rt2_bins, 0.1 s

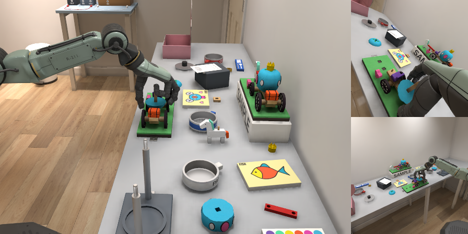R 604 -175 81, 0 1 -100, 97 -23 0, 78, tips 19 8 149, 31 105 150, 8 106 150, -13 50 72. Base. Camera 89 -982 558, 52 70 -49, 81 -59 0

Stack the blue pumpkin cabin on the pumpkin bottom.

0 128 128 128 128 128 128 81 128 128 128 128 128 128 128 128 128 128 128 129 128 128 128
